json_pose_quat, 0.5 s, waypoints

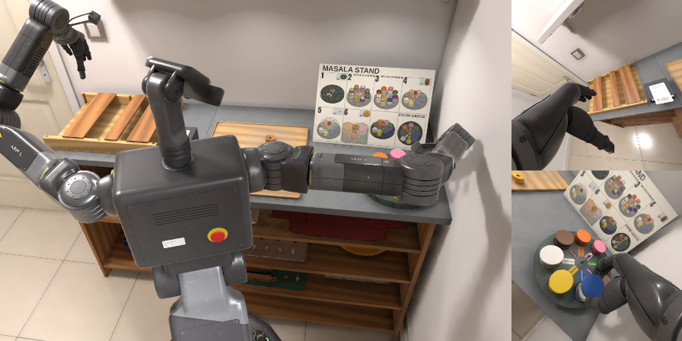R 156 -740 114, -5 1 -100, 99 -9 -5, 44, tips 15 16 125, 24 76 125, 6 76 125, -10 43 56, -22 42 51. L 492 241 466, 1 0 -100, -100 2 -1, 96, tips 15 12 123, 21 -106 124, 4 -106 125, -13 -107 122, -28 -104 102. Base. Camera -759 -55 1053, 74 -12 -66, -20 -98 -5
{"right": {"position": [0.156, -0.740, 0.114], "rotation": [0.021, -0.740, -0.672, 0.014], "gripper": 0.044, "thumb": [0.015, 0.016, 0.125], "index": [0.024, 0.076, 0.125], "middle": [0.006, 0.076, 0.125], "ring": [-0.010, 0.043, 0.056], "little": [-0.022, 0.042, 0.051]}, "left": {"position": [0.492, 0.241, 0.466], "rotation": [0.002, -0.700, 0.714, -0.002], "gripper": 0.096, "thumb": [0.015, 0.012, 0.123], "index": [0.021, -0.106, 0.124], "middle": [0.004, -0.106, 0.125], "ring": [-0.013, -0.107, 0.122], "little": [-0.028, -0.104, 0.102]}, "base": [0.000, 0.000, 0.000]}

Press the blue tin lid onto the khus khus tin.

{"right": {"position": [0.152, -0.749, 0.087], "rotation": [0.020, -0.744, -0.667, 0.019], "gripper": 0.029, "thumb": [0.019, 0.058, 0.110], "index": [0.021, 0.051, 0.119], "middle": [0.006, 0.056, 0.118], "ring": [-0.010, 0.042, 0.056], "little": [-0.021, 0.041, 0.051]}}
